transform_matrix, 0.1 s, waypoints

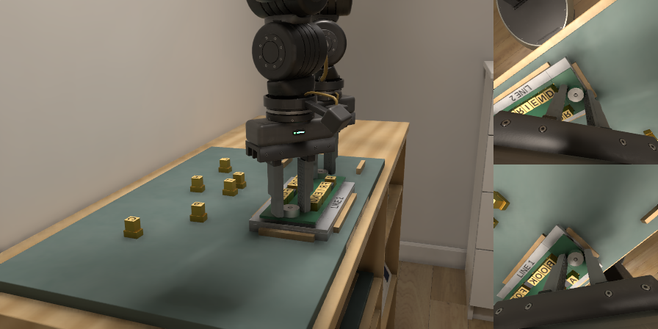R 411 -60 57, 0 0 -100, -49 -87 0, 30. L 398 119 57, 0 0 -100, 66 75 0, 30. Base. Camera 165 732 307, 42 -86 -28, -90 -43 -3
right matrix: 0.871 -0.491 0.003 0.411 -0.491 -0.871 -0.005 -0.060 0.005 0.003 -1.000 0.057; gripper: 0.030
left matrix: -0.750 0.661 -0.004 0.398 0.661 0.750 -0.001 0.119 0.003 -0.003 -1.000 0.057; gripper: 0.030
base: 0.000 0.000 0.000

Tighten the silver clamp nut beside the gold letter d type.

right matrix: 0.999 -0.043 0.004 0.412 -0.043 -0.999 -0.003 -0.060 0.004 0.003 -1.000 0.057
left matrix: -0.968 0.250 -0.003 0.399 0.250 0.968 -0.002 0.118 0.003 -0.003 -1.000 0.057
base: 0.000 0.000 -0.001
